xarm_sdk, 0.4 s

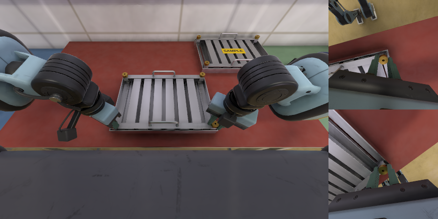R 339 -181 56, 0 3 -100, -52 -85 -3, 24. L 340 184 60, 0 1 -100, 46 89 1, 24. Base. Head 0 60. Camera 190 0 418, 50 0 -87, 0 -100 0
right.set_servo_cartesian([339.0, -180.9, 56.2, -178.5, 0.7, -31.3])
right.set_gripper_position(182)
left.set_servo_cartesian([339.9, 184.5, 59.5, 179.6, -0.3, 152.5])
left.set_gripper_position(185)
base.move(0.0, 0.0, 0.0)
head.move(0.0, 60.0)

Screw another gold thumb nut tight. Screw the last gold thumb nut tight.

right.set_servo_cartesian([340.0, -180.7, 56.1, -179.2, 0.7, -75.9])
right.set_gripper_position(259)
left.set_servo_cartesian([338.6, 184.2, 59.5, 179.6, -0.2, 107.8])
left.set_gripper_position(262)
base.move(0.2, 0.1, 0.0)
head.move(-0.1, 60.0)
